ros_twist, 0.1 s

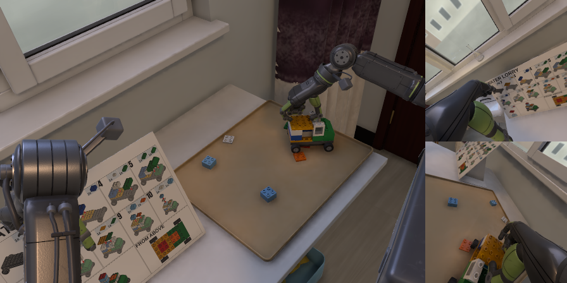R 420 -451 95, -3 7 -100, 85 53 2, 32, tips 16 15 108, 16 79 108, 7 43 74, -10 40 66, -21 39 59. L 532 248 365, 0 0 -100, -100 0 0, 96, tips 15 12 123, 21 -106 124, 4 -106 125, -13 -107 122, -28 -104 102. Base. Camera 116 385 835, 45 -59 -67, -84 -53 -9

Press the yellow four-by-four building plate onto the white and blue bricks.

right_twist: {linear: {x: 0.006, y: -0.005, z: -0.002}, angular: {x: 0.00, y: 0.00, z: 0.00}}
right_gripper: {position: 0.032}
right_thumb: {thumb_x: 0.000, thumb_y: 0.000, thumb_z: 0.000}
right_index: {index_x: 0.000, index_y: 0.000, index_z: 0.000}
right_middle: {middle_x: 0.000, middle_y: 0.000, middle_z: 0.000}
right_ring: {ring_x: 0.000, ring_y: 0.000, ring_z: 0.000}
right_little: {little_x: 0.000, little_y: 0.000, little_z: 0.000}
left_twist: {linear: {x: 0.000, y: 0.000, z: 0.000}, angular: {x: 0.00, y: 0.00, z: 0.00}}
left_gripper: {position: 0.096}
left_thumb: {thumb_x: 0.000, thumb_y: 0.000, thumb_z: 0.000}
left_index: {index_x: 0.000, index_y: 0.000, index_z: 0.000}
left_middle: {middle_x: 0.000, middle_y: 0.000, middle_z: 0.000}
left_ring: {ring_x: 0.000, ring_y: 0.000, ring_z: 0.000}
left_little: {little_x: 0.000, little_y: 0.000, little_z: 0.000}
cmd_vel: {linear: {x: 0.000, y: 0.000}, angular: {z: 0.00}}
